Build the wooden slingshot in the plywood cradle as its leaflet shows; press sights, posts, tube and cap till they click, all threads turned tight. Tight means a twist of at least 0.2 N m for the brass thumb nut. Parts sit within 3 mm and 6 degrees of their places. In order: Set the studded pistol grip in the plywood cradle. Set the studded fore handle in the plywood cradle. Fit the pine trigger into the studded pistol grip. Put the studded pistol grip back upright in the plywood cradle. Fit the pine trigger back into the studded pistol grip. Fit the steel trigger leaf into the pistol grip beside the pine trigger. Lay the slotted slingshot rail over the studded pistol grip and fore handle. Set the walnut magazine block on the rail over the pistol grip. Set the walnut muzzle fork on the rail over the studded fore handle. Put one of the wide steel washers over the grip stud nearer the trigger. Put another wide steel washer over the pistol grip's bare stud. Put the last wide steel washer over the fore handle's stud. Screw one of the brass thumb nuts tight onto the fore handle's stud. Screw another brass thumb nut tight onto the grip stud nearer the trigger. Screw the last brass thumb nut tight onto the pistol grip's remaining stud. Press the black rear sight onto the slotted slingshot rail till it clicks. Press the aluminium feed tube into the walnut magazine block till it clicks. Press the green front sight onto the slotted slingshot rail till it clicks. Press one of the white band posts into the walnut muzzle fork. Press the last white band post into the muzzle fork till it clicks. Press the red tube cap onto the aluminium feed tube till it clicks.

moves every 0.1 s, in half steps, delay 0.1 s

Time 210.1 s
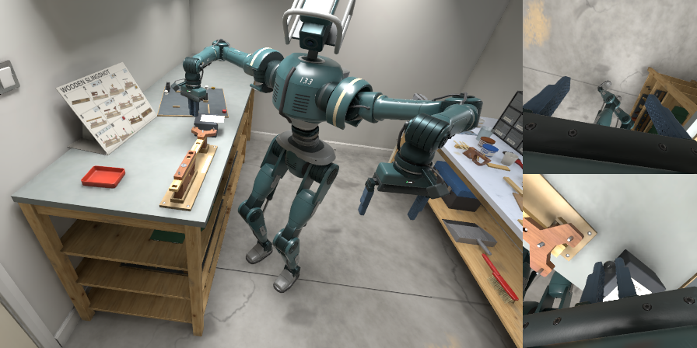C535 R438640542499600500418499558017e454586616 L584609372500600500400500505110e638562424

R509492367499500498500
R509494367e427524371
R509494367e442518364
R509494367e457516365
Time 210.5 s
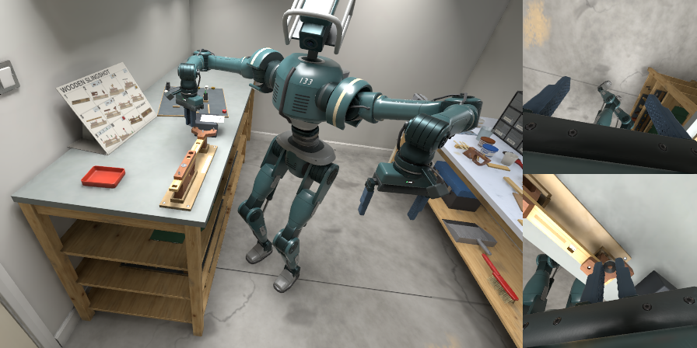C535 R440639514500600500418500558017e438592589 L584609372500600500400500505110e638563424

R511496367e471512361
R509496367
R509494367
R509496367
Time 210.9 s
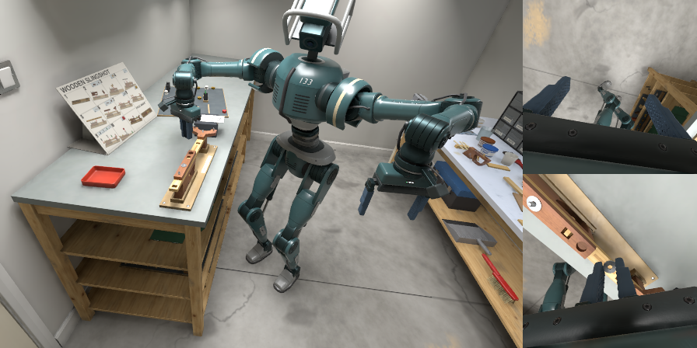C535 R442638486500600501418500558017e434594560 L584609372500600500400500505110e638563424

R509498367
R508502369
R506514382
R506528401
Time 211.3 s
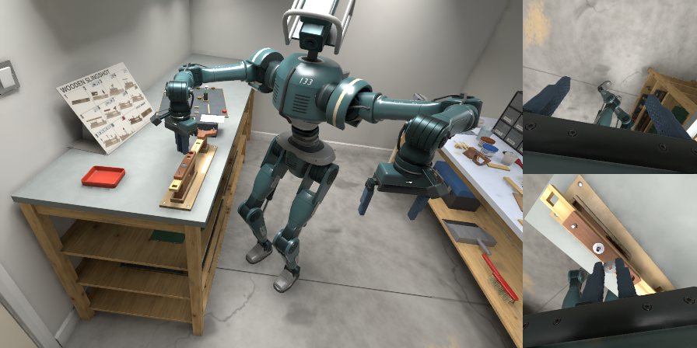C535 R444639459500600501418500558017e440593533 L584609372500600500400500505110e638563424

R503532431
R499524456
R498514480
hold
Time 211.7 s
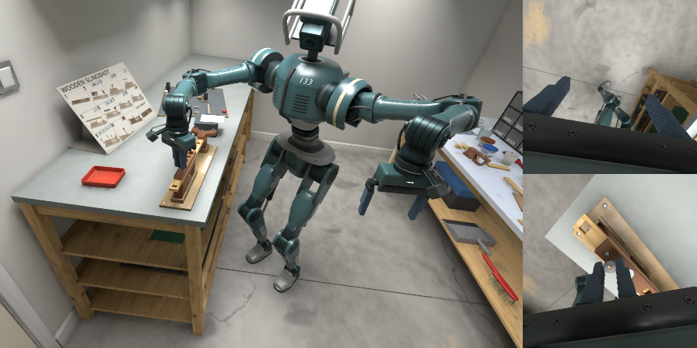C535 R445643448499600500418500558017e446594523 L584609372500600500400500505110e638563424

hold
hold
R497502495
R495504491502500499500
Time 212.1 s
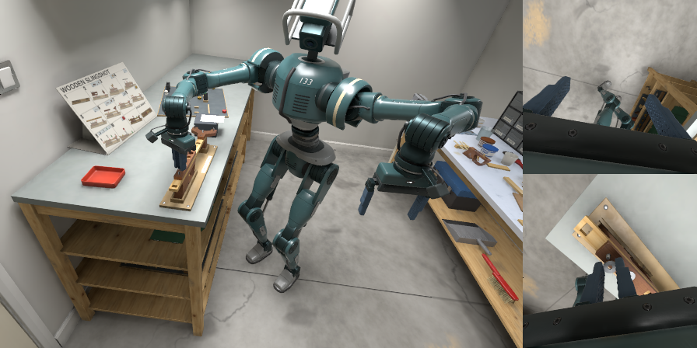C535 R444644448499600500418500558017e446594523 L584609372500600500400500505110e638563424

R494504490
R495504491
R495504496
hold
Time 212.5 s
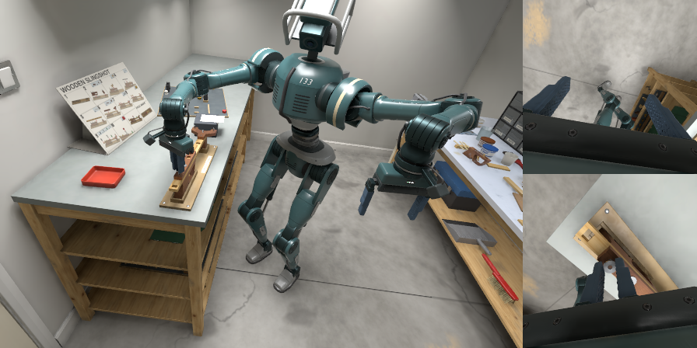C535 R443645446500600501418500558017e447594521 L584609372500600500400500505110e638563424

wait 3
R502500499
R502502499
R502506499
R500510500
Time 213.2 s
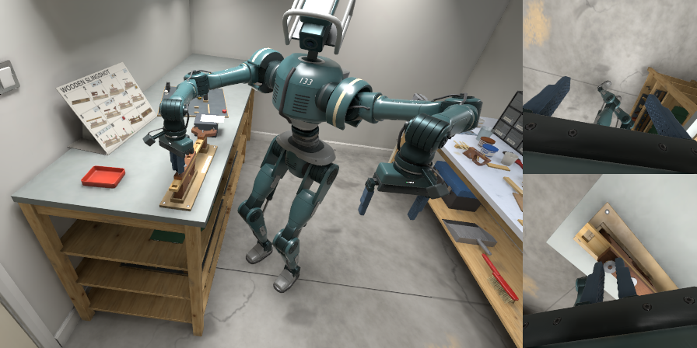C535 R443645446500600500418500558017e447595521 L584609372500600500400500505110e638563424

R500510500
R500510500
R500508500
R500508500
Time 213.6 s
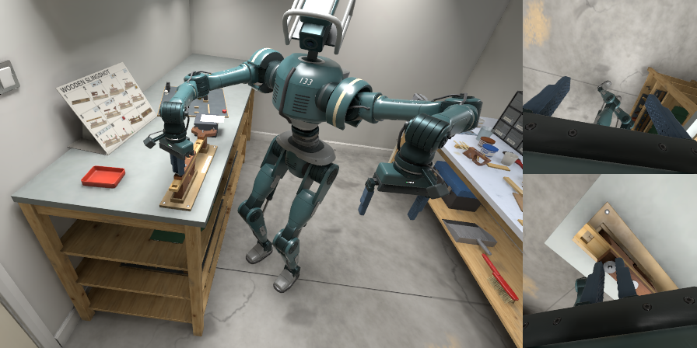C535 R444647446500600500418500558017e447596521 L584609372500600500400500505110e638563424

R500510500
R500510500
hold
R500500500
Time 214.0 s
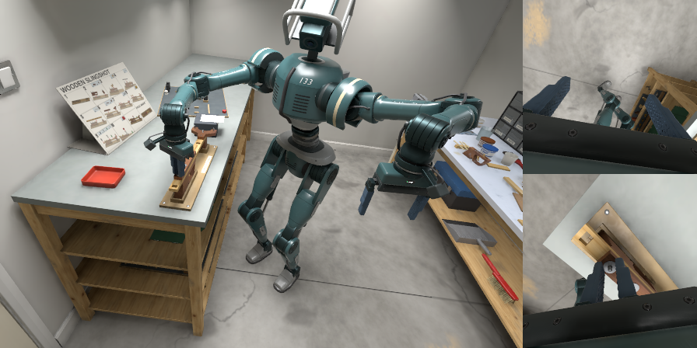C535 R443649446500600500418500558017e447596521 L584609372500600500400500505110e638563424

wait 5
R500500500500500500513
hold
hold
hold
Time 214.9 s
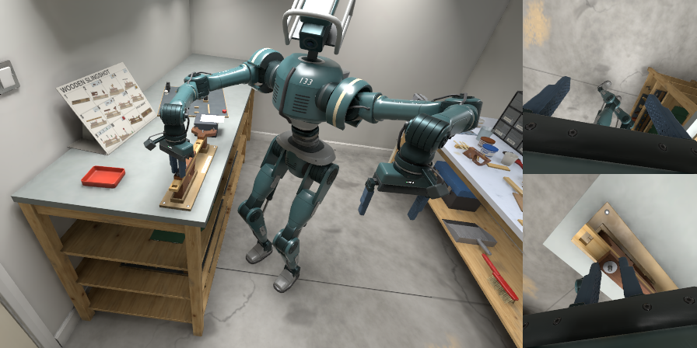C535 R443649446500600500418500558030e447596521 L584609372500600500400500505110e638563424

R500496500
R500480500
R497464507500500500504
R494456525
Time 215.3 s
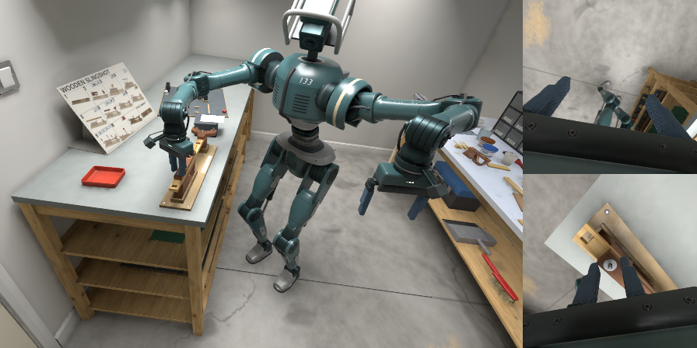C535 R443645447500600500418500558031e447594522 L584609372500600500400500505110e638563424

R488460547
R480478580
R472496605
R467508624
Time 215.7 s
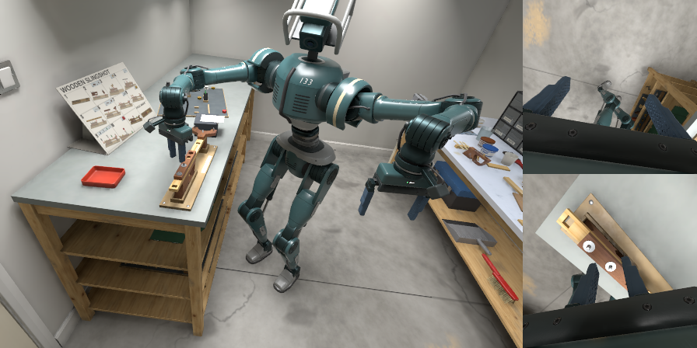C535 R439640462500600500418500558034e439593537 L584609372500600500400500505110e638563424

R466508630
R468510633
R468510633
R467510632
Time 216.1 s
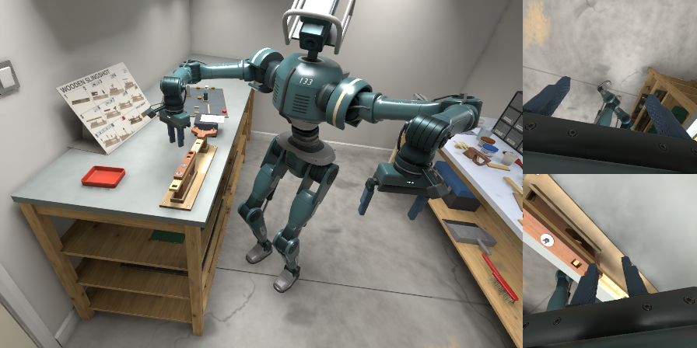C535 R432641490500600500418500558034e434595564 L584609372500600500400500505110e638563424

R465508633
R467508632
R467508632500500500500
R467510632
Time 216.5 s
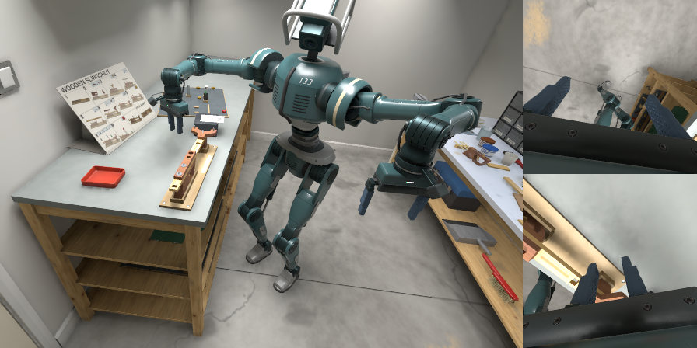C535 R425643518500600500418500558034e439593591 L584609372500600500400500505110e638563424

R467508632
R467508632
R466508630
R466508630
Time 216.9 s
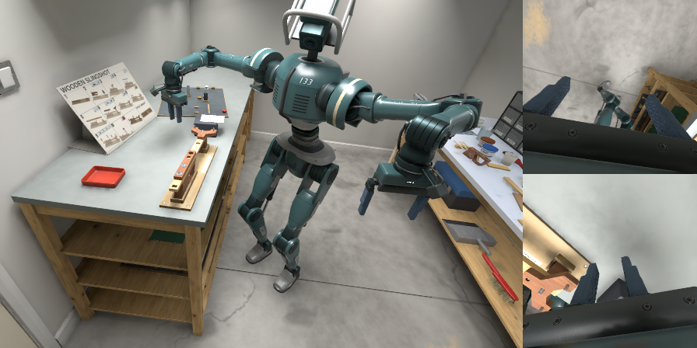C535 R418645546500600500418500558034e451588613 L584609372500600500400500505110e638563424

R467508632
R467508632
R466508630e556478546
R466508630501500502500e549482536
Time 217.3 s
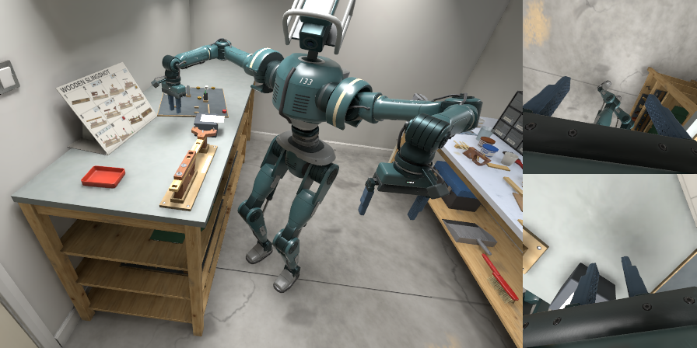C535 R411646574500600500418500558034e464582625 L584609372500600500400500505110e638563424

R466508630e543484528
R467508632e537488522
R467508632500500500500e525494515
R466506630e514496508
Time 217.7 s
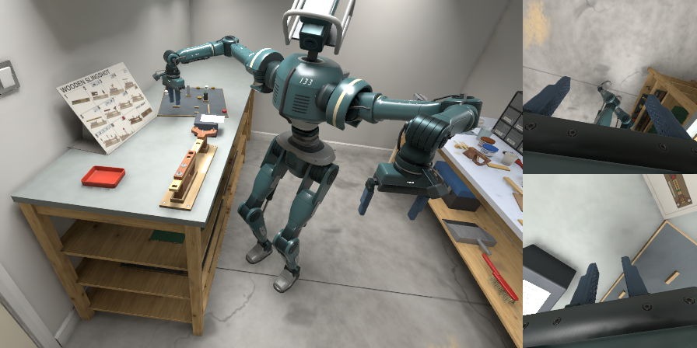C535 R404648602500600500418500558034e472579630 L584609372500600500400500505110e638563424

R466508630e503498501
R466508630e492506495
R467508627e482514490
R469508616
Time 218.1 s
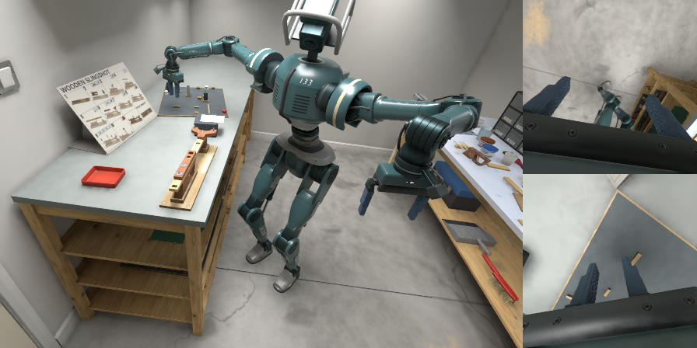C535 R396649629500600500418500558034e470581629 L584609372500600500400500505110e638563424

R474508597
R481506570
R488502542
R494500517
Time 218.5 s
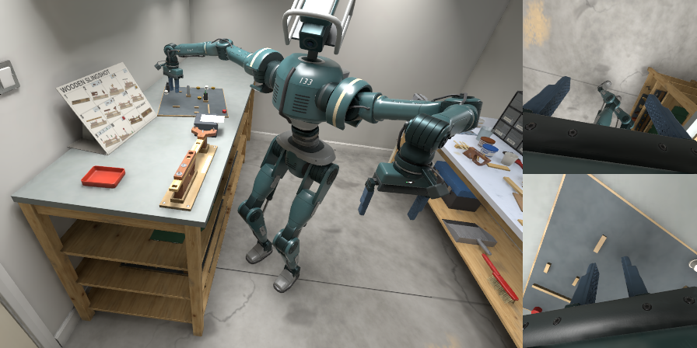C535 R392650645501600500418501558034e464583625 L584609372500600500400500505110e638563424

hold
hold
B499499500
B496496500
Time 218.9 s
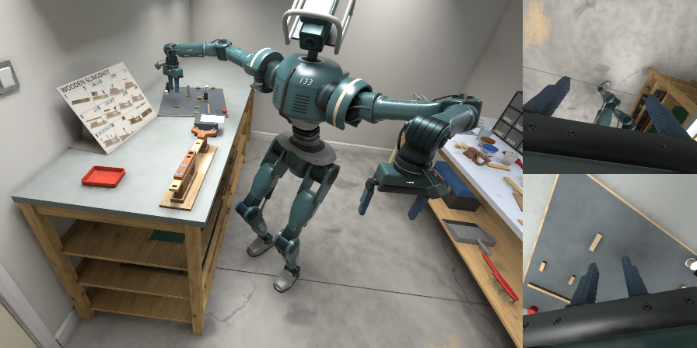C535 R392650646501600500418500558034e463584625 L584609372500600500400500505110e638563424

B490491500
R499502503498500501500 B484486500
B477480500
B472475500
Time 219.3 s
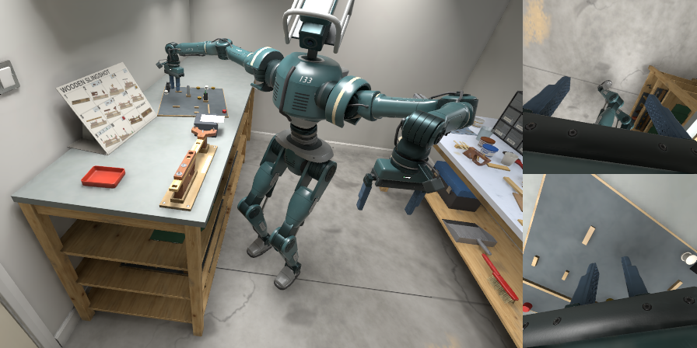C535 R393650654500600500418500558034e464584633 L585609380500600500400500505110e639563432

B467471500
B464468499
B461466499
B459464500
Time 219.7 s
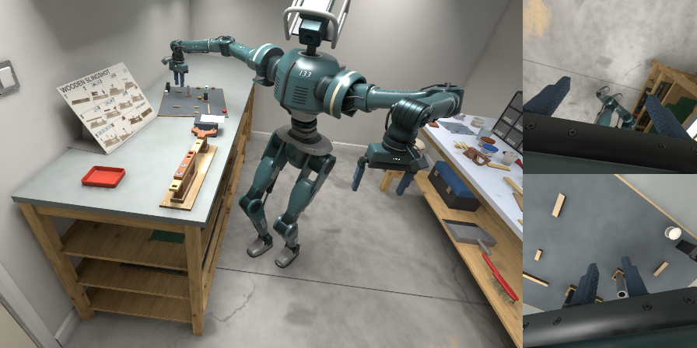C535 R395651675500600500418500558034e466584653 L587609400500600500400500505110e641563452

B458463500
B458463500
B459464499
B461466500
